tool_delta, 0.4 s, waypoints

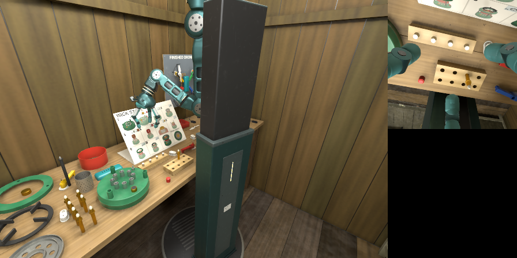R -236 342 848, 0 100 0, 84 0 55, 78, tips 0 -48 153, 41 24 152, -41 24 153. Base. Camera 1352, 0 40 92, 100 -1 0

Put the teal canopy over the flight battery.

R500500600500500500501t500500500i500501500m499500500 B500500500
